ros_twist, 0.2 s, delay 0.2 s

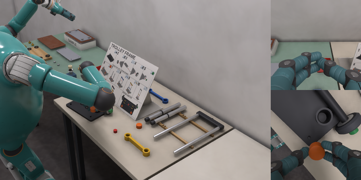R 343 -179 836, 6 2 -100, 84 -55 4, 21, tips 0 -19 145, 12 18 146, -12 19 146. L 542 298 1143, 77 -9 -63, -11 -99 1, 0, tips 0 9 142, 12 2 143, -12 2 144. Base. Camera -416 -1443 1823, 54 66 -52, 77 -64 -1

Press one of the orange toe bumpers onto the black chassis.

right_twist: {linear: {x: -0.002, y: -0.002, z: 0.001}, angular: {x: 0.00, y: 0.00, z: 0.00}}
right_gripper: {position: 0.006}
right_thumb: {thumb_x: 0.000, thumb_y: 0.000, thumb_z: 0.000}
right_index: {index_x: 0.000, index_y: 0.007, index_z: 0.004}
right_middle: {middle_x: 0.000, middle_y: 0.000, middle_z: 0.000}
left_twist: {linear: {x: 0.000, y: 0.000, z: 0.000}, angular: {x: 0.00, y: 0.00, z: 0.00}}
left_gripper: {position: 0.000}
left_thumb: {thumb_x: 0.000, thumb_y: 0.020, thumb_z: 0.006}
left_index: {index_x: 0.000, index_y: -0.020, index_z: 0.006}
left_middle: {middle_x: 0.000, middle_y: -0.020, middle_z: 0.005}
cmd_vel: {linear: {x: 0.000, y: 0.000}, angular: {z: 0.00}}
